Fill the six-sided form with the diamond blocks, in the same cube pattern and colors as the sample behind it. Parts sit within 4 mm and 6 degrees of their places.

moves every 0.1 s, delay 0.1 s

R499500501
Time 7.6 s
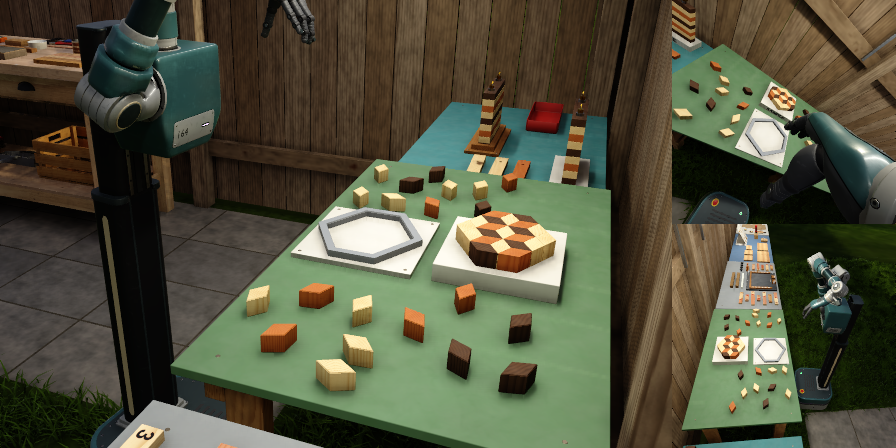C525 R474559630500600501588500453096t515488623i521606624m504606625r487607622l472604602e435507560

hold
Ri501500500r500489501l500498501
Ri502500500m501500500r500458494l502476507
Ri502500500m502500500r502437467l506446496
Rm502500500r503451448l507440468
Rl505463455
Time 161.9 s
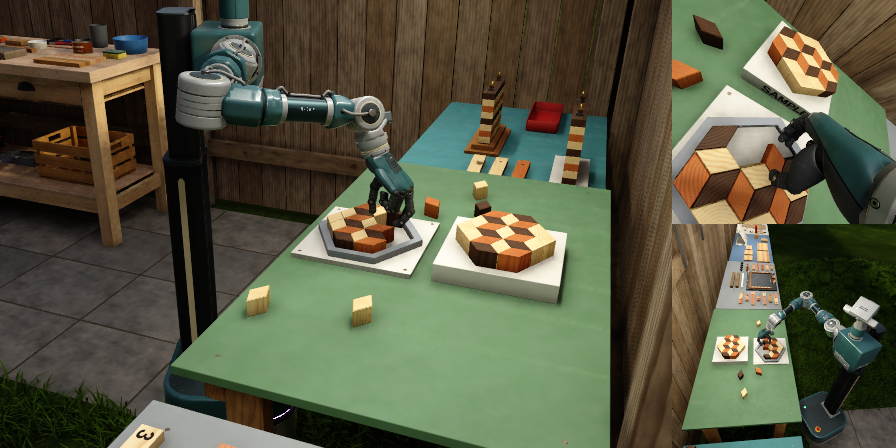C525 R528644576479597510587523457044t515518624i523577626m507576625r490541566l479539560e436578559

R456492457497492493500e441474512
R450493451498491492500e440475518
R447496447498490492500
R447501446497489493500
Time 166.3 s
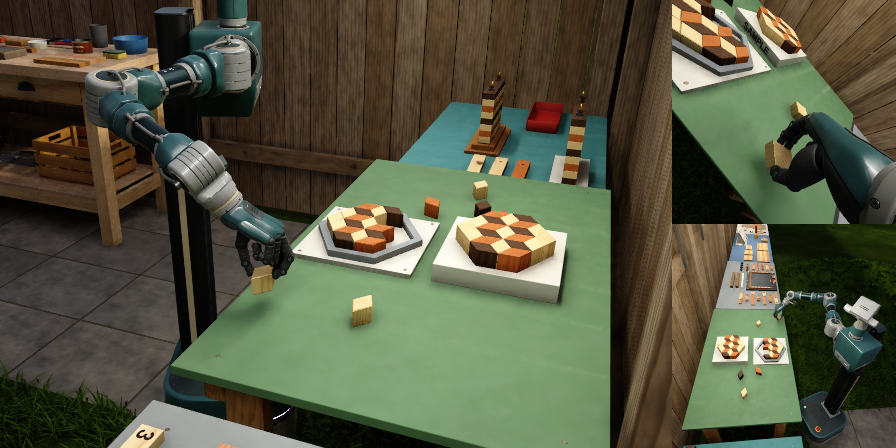C525 R470643514500600499600500498030t515524624i523568625m507568625r490541561l479540555e392581572

R559490538500494500500
R558491542500495500500
R555492544500495500500r500501498l500501499
R553492547500495500500
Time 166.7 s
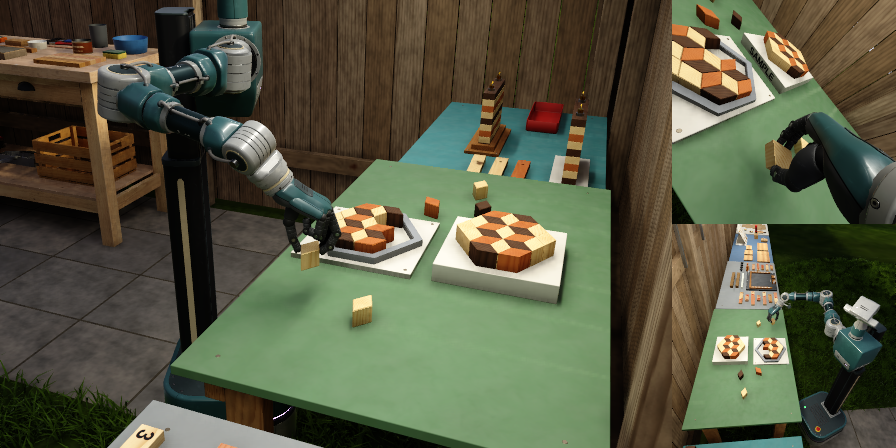C525 R492638528500600500600500506030t515523624i524568625m507568625r490541558l479540553e401577568

R551494549500496499500
R549496551500496499500r500501499l500501499
R546501553500497500500
R543505553500498500500
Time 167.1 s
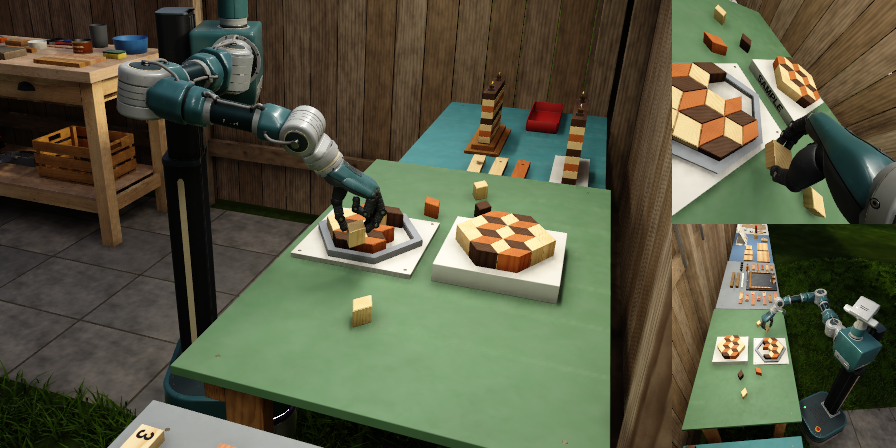C525 R514636547500600500599500512030t515523624i524568625m507568625r490542557l478541552e412575563

R535509548500498500500
R527509540
R517509528
R510508519500500499500
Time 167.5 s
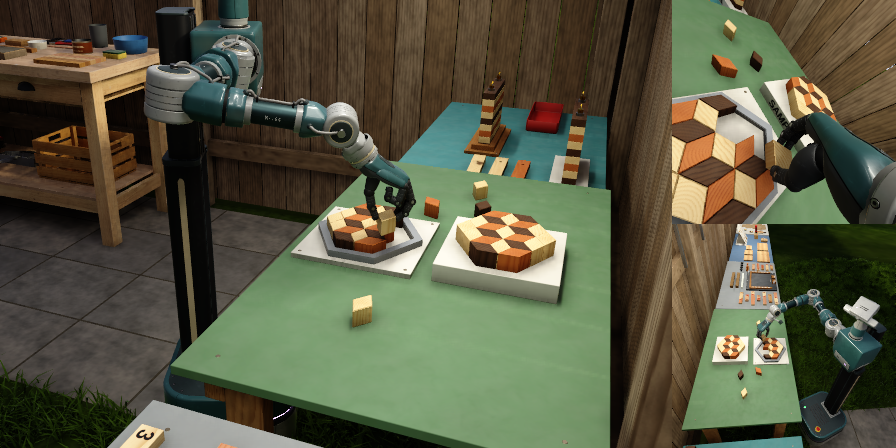C525 R529639566500600500599501515030t515523624i524568625m507568625r490543556l478541551e425576560

R504505510
hold
hold
hold
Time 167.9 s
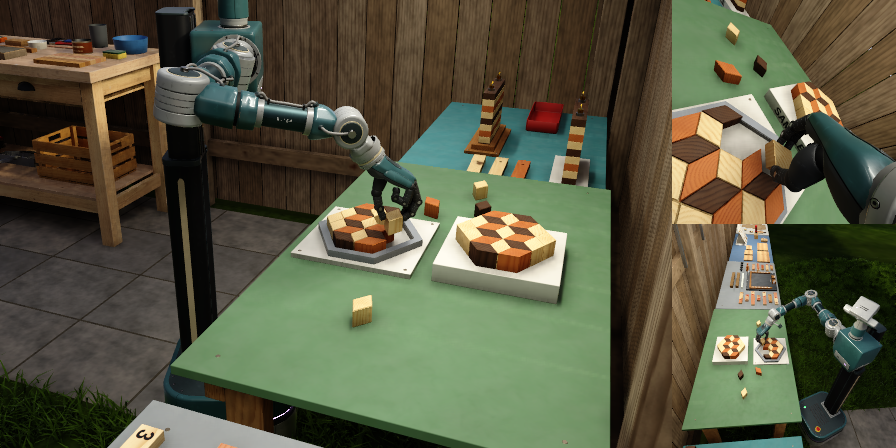C525 R532642571500600500599500515030t515523624i524568625m507568625r490543556l478541551e428577559

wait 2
R498499501
hold
R498499501
hold
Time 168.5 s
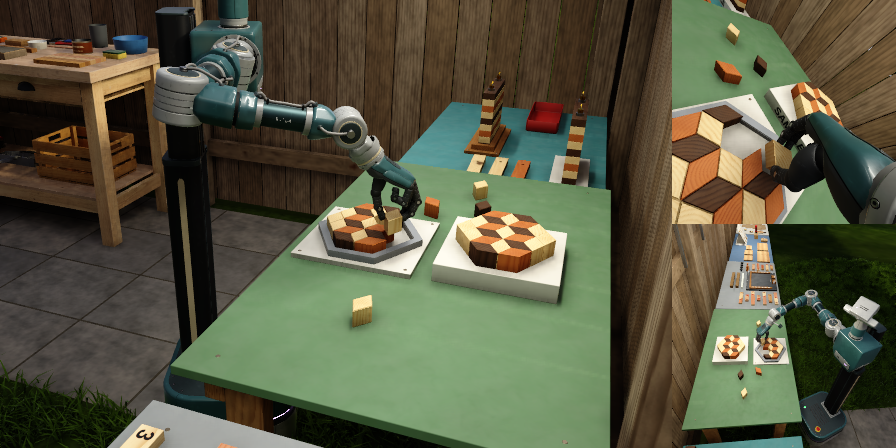C525 R532642571500600500599500515030t515523624i524568625m507568625r490543556l478541551e428577559

hold
R499506501499500500500
R498513501498499500500
R497515503
R497511503
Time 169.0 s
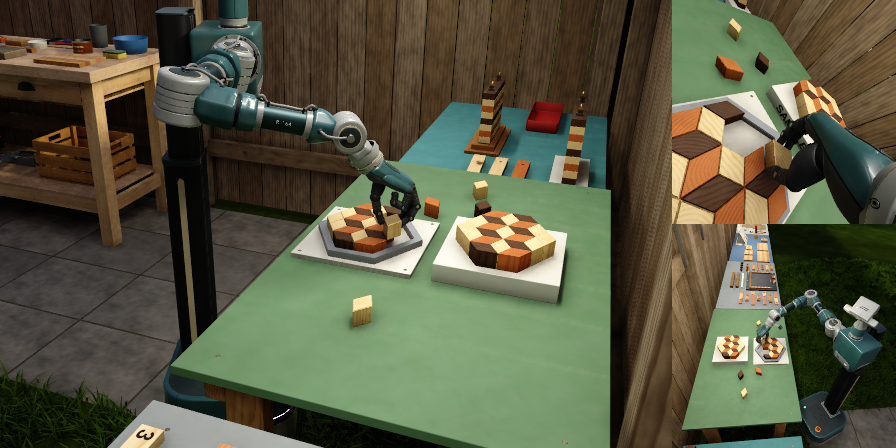C525 R532645571500600498599500516030t515523624i524568625m507568625r490543556l478541551e428577559

R497508502
R497506500
hold
hold
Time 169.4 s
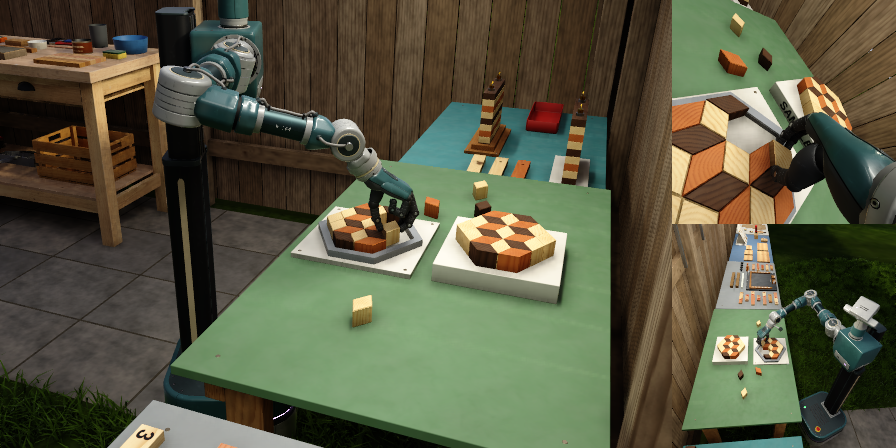C525 R531648571500600498599500516030t515524624i524568625m507569625r490543556l478541551e429577559

hold
R499501501t500506499i500497499m500497499
Rt500499500i500499500m500499500
Ri500501500m500501500
R499501501500500502500t500498500i500502500m500502500
R501502502499500507500t500498500i500502500m500502500
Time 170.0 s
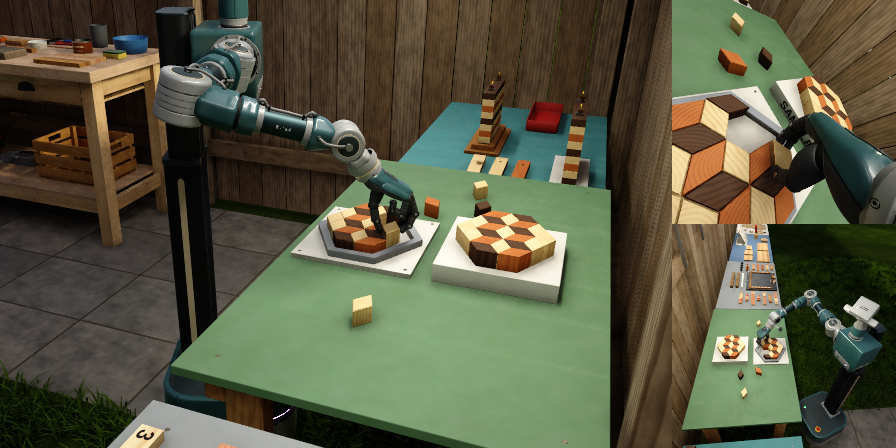C525 R531648571500600498599500516032t515523624i524570625m507570625r490543556l478541551e429577559

R504503503499500513500t500496500i500502500m500502500
R505504504498501516500t500493501i500505500m500505500r500499502l500500502
R505504503498501516500t500493501r500498506l500499503
R500502502498500511500t500494500r500499505l501497504
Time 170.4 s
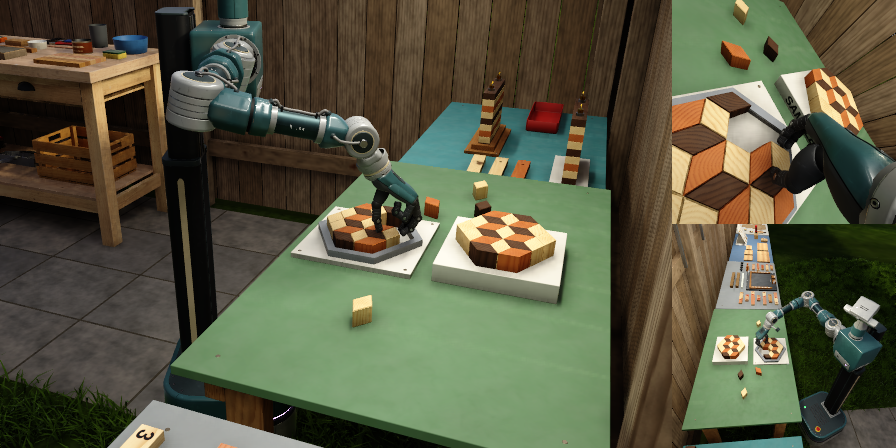C525 R532650571485599497598515515039t515520624i524573625m507573625r490543557l478541551e436579559

R495499501r500499503l501498505
R492498500t500501500r500500502l500500503
R493499500r500500502l500501503
Rt500503500r500500502l500500502
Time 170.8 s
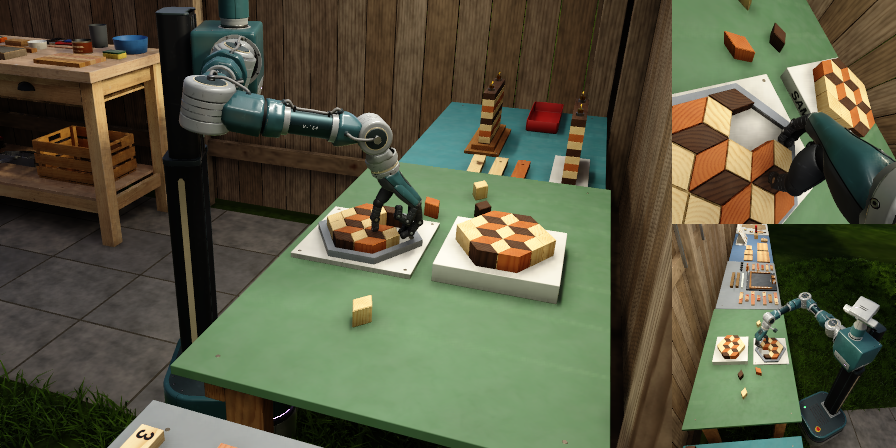C525 R531650571475597496596525515047t515515624i524576625m507576625r490541562l478539557e440580559

Rr500500502
R502499502t500501500m499499500r500500502
R504497502l501500501
R505487502r500499501
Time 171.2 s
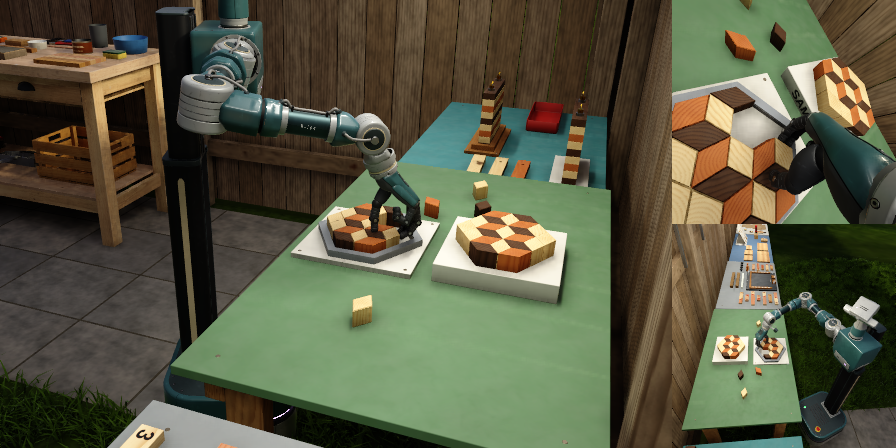C525 R530650571475597496596525515045t515517624i524577625m507577625r490541565l478539559e439580559

R503480502
R501483501
R499492501
hold
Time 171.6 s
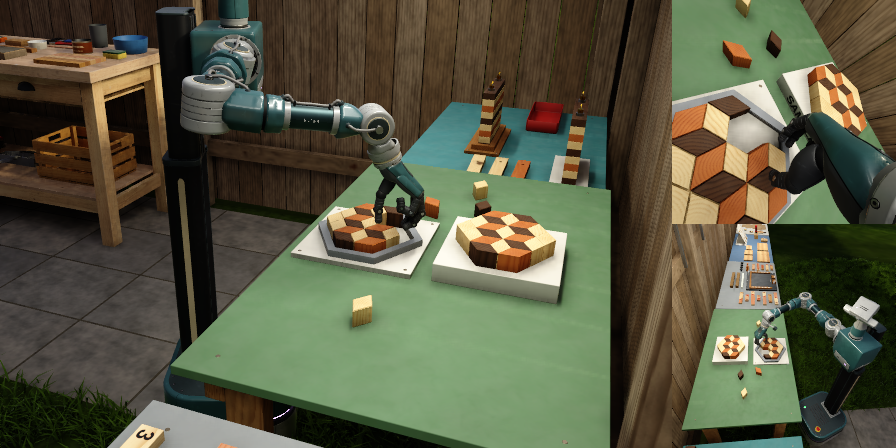C525 R532645571476597496596525515044t515517624i524577625m506576625r490540566l479539560e440580559

hold
R497498492500505498500t500497500i500502500m500503500
R494496481500510496500
R489494467500517494500
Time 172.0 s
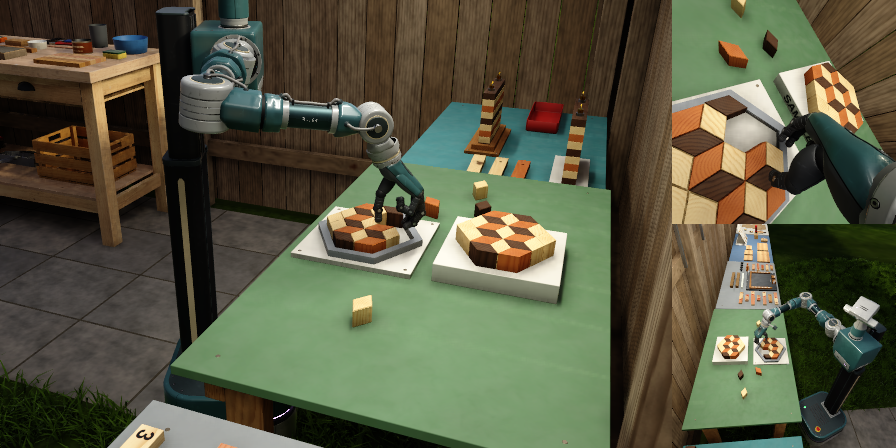C525 R532644569477597497597523511047t515516624i524578625m506578625r490540566l479539560e439580559

R486493457500522492500e471495501
R483493445499528490500
R481495437498532490500
R479501433497534492500
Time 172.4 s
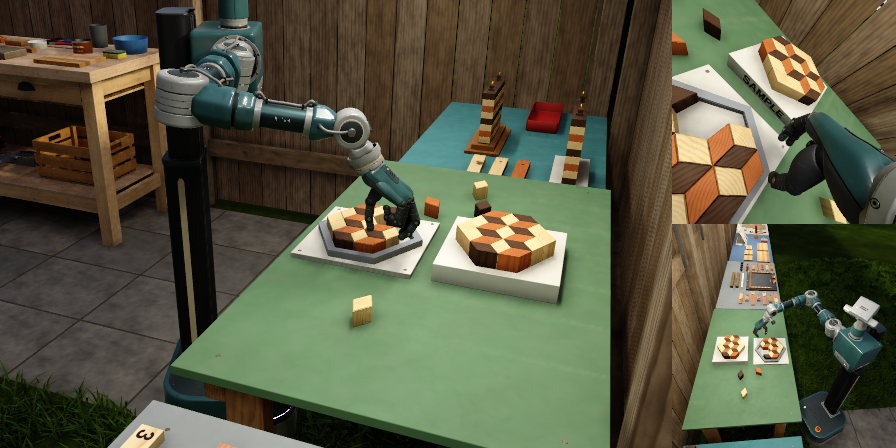C525 R526642550488599502597512478049t515515624i524578625m506579625r490540566l479539560e428578559

R479506433497534493500
R480509434497534495500
R481510435497534496500e503504499
R484510443497530498500
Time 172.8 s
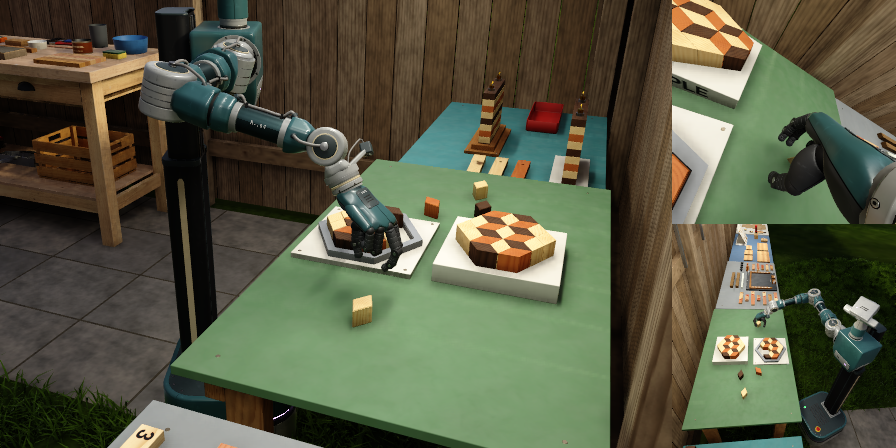C525 R518644522498600502576503435049t515515624i524578625m506579625r490540566l479539560e422575561

R487509453497525499500
R491508467498518500500
R494506478499512500500
R496503489499506500500
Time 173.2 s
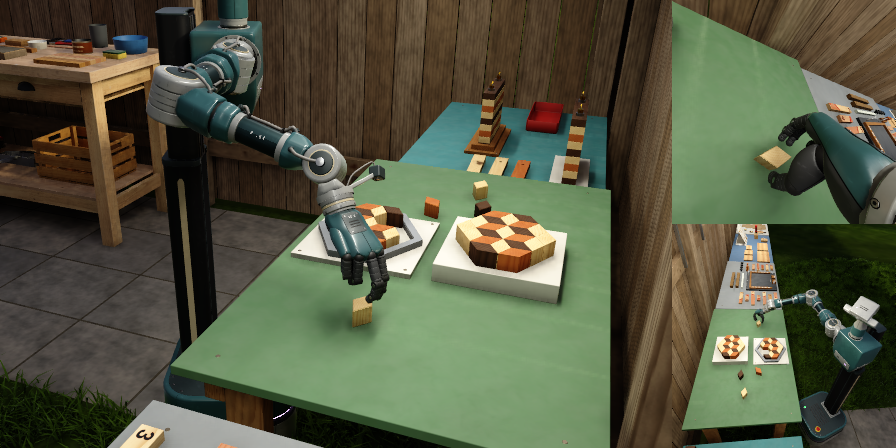C525 R513648504500600500552500414049t515515624i524578625m506579625r490540566l479539560e426577560

hold
hold
R500499502500500500500
hold
R500500501t500503500i500497500m500497500
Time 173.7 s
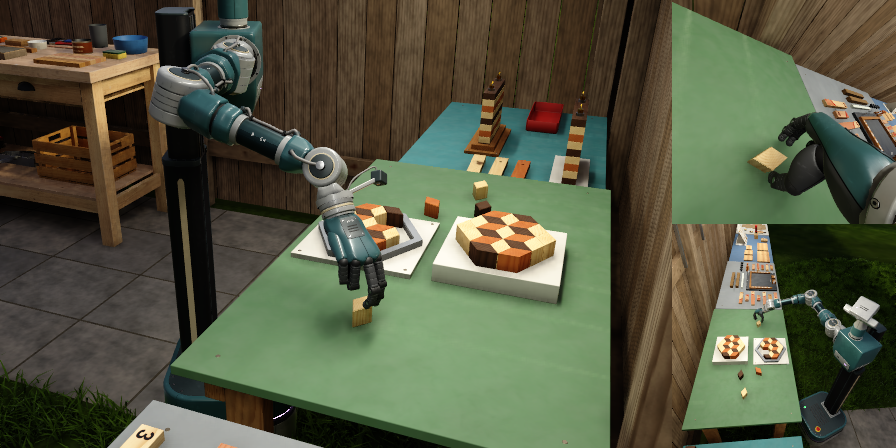C525 R512649502500600499549499413049t515515624i524578625m506579625r490540566l479539560e427577560

R499507501500501500500t500509500i500492500m500491500
R499515502500502500500t500502500i500498500m500498500
R500517502t501506499i499498499m500498499r500500499l500500499
R500512502t500501500i500498500m500497500r500500501l500499500
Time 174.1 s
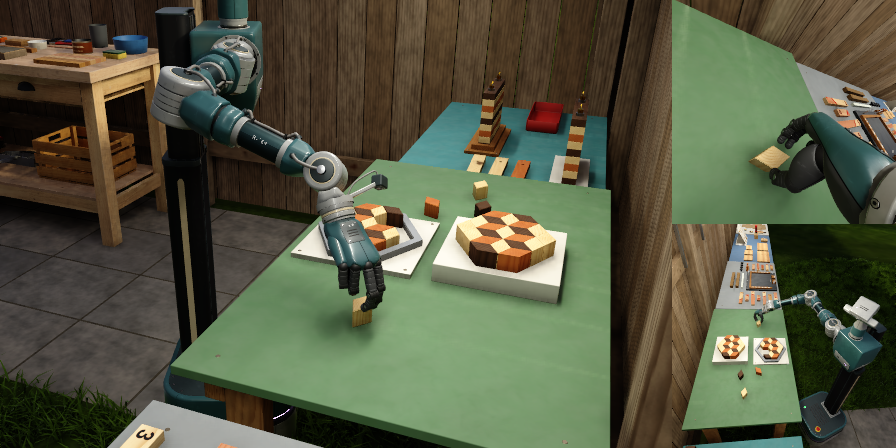C525 R512652502500600500548499412038t515520624i524573625m506573625r490540566l479539560e429577559

R499506501t500504500i500496500r500500501l500500501
Ri500496500m500496500l500500501
Rt500504500i500496500m500496500
R499498502t500501500i500499500m500499500l500500499
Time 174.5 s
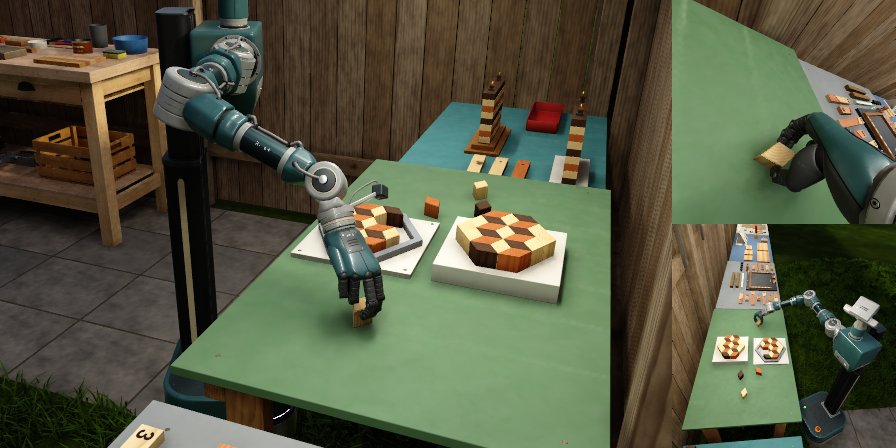C525 R512655502500600499547499412033t515523624i524570625m506570625r490540566l479539560e430578559

R499496502t501506499i500498500m500498499r500500498l500500498
R500491501t501510498i499497499m500496498r500500497l501500497
R500483501t501511498i499496499m500495498
R500476503t500511498i499494499m500494499r500500497l501501497
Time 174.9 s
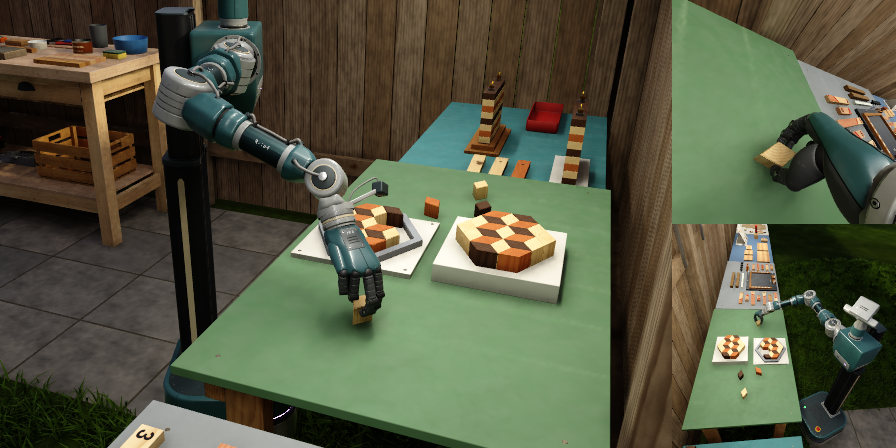C525 R512653502500600499547499412031t515524624i523570625m506570625r490540564l479539558e429578559

R503471513500499500500r500500497
R507470526500498500500i500494499r500500497l500500498
R514475545500497500500m500494498r500500497l500500498
R520482560500496500500
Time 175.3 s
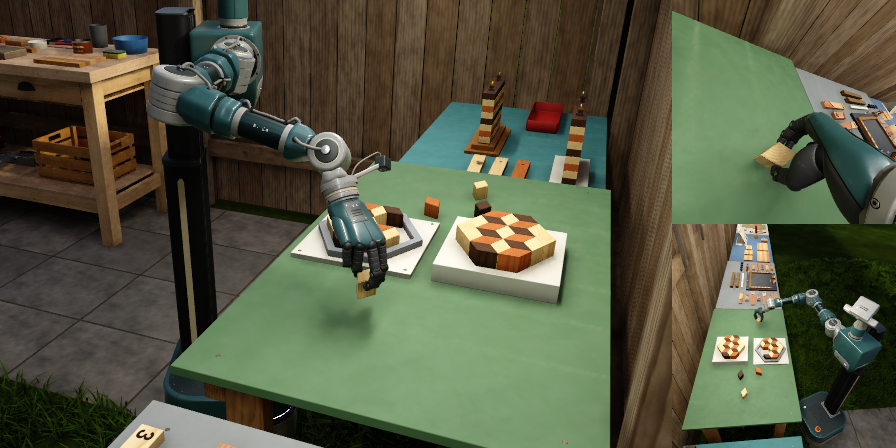C525 R515642509500600499549499413030t515524624i524569625m506569626r491540561l479540555e426576560

R524487569500495500500r500500497l500501498e505503499
R524489570500495500500e510507498
R524490570500495500500
R524493570501495501500i499495499r499501499l500501498
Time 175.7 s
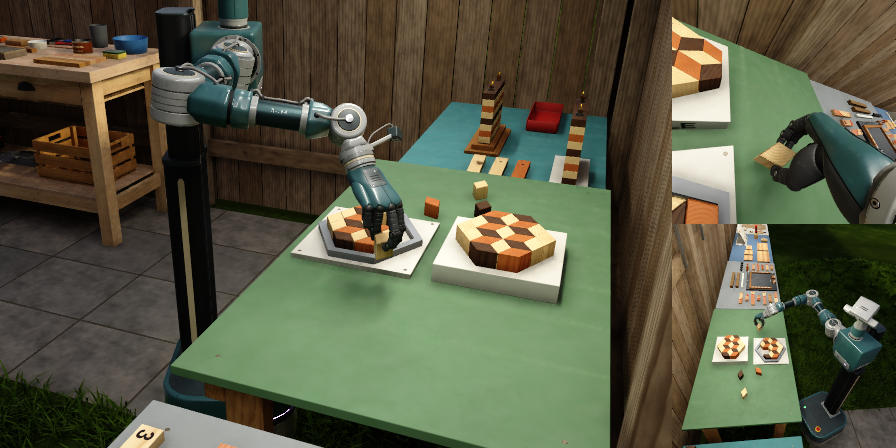C525 R525637536501600499554499416030t515524624i524569625m506569625r491540558l479540553e427577560

R524499570501495501500
R523505569500495500500
R519509560500495500500r500502499
R515511548501496500500
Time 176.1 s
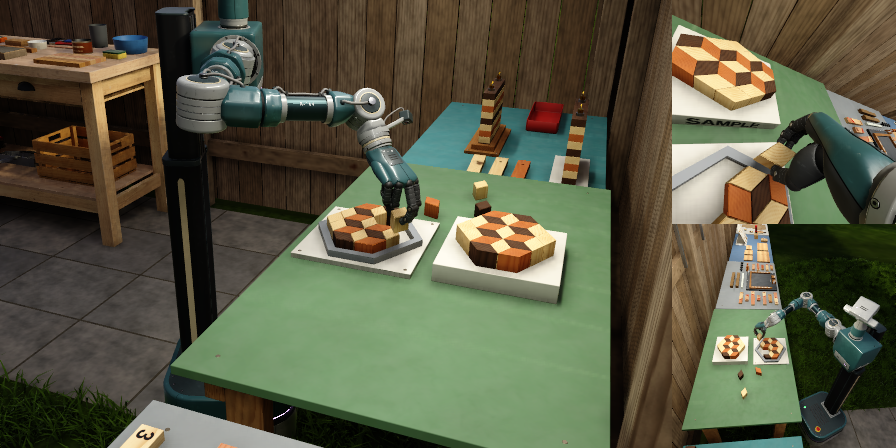C525 R535637564501600499560499420030t515524624i523569625m506569625r490541557l478541551e438580559

R510510533
R506509521500499500500
R502506511500499500500
hold
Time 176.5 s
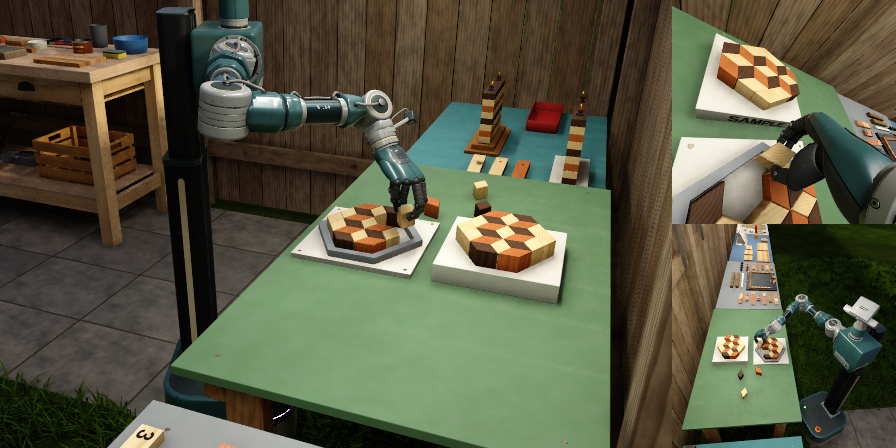C525 R539642576500600500562499422030t515524624i523569625m506569625r490542556l478541551e448583559

hold
hold
R498506501501500500500
R498513501502500499500
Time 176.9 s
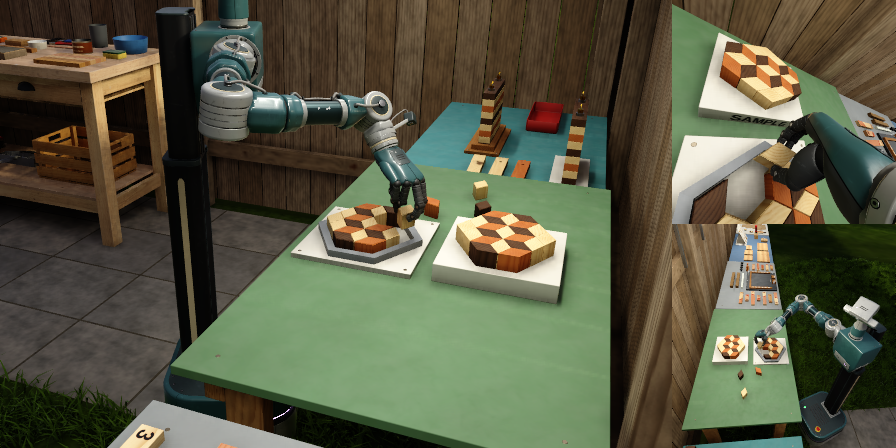C525 R539642576500600500563500422030t515524624i523569625m506569625r490542556l478541551e449583559

R496514499
R496511497
R497510498
R499511499
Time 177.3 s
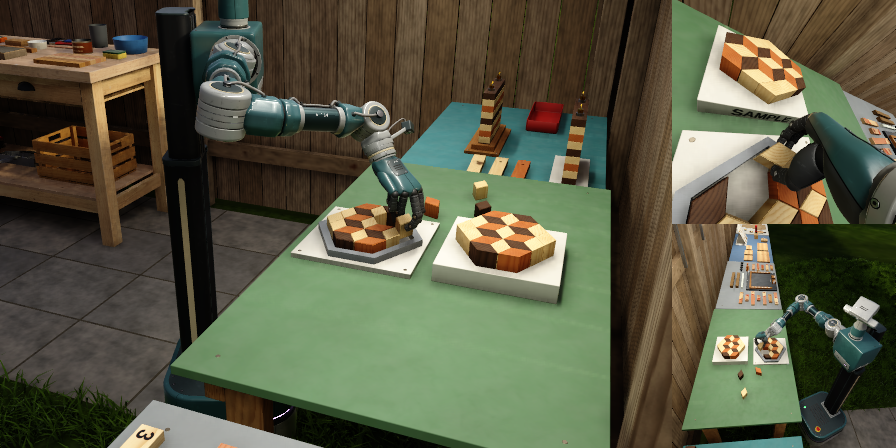C525 R538648575501600502563501422030t515524624i523569625m506569625r490542556l478541551e447583559

R500511500
R500509500
R500505500
hold
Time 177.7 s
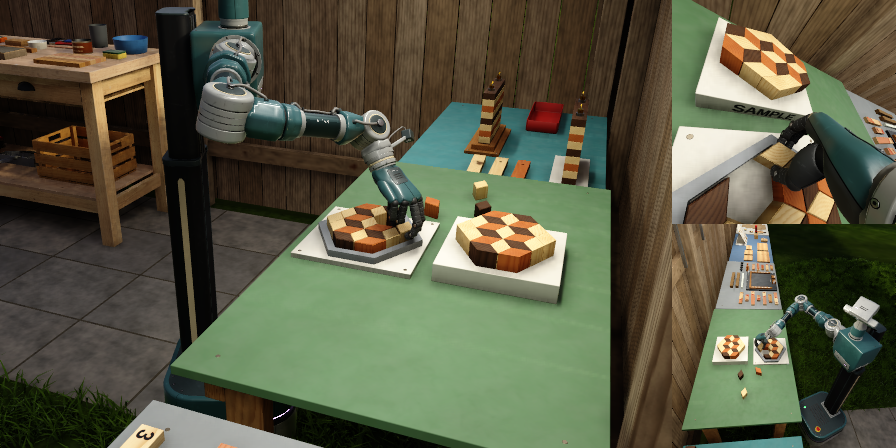C525 R538652575501600502563501422030t515524624i523569625m506569625r490542556l478541551e448584559

hold
R499500501t501509498i500497499m500496499
Rt500503500i500499500m500499500
R499500501t500499500i500501500m500501500
Rt500499500i500501500m500501500
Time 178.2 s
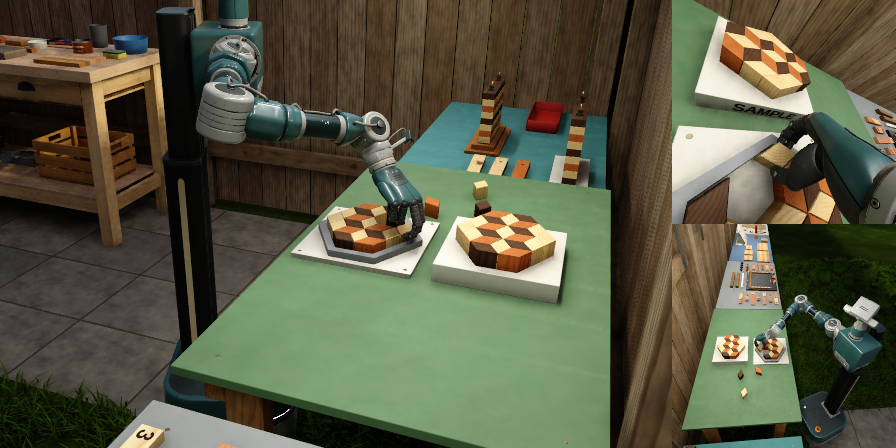C525 R538653575501600502563501422032t515523625i524569625m506569626r490542556l478541551e448584559

R499496501t500498500i500502500m500502500
R499491501t500498500i500503500m500503500
R499483501t500495500i500506500m500506500r500499501l500499501
R500478503500499500500t500494500i500507500m500507500r500497503l501497503
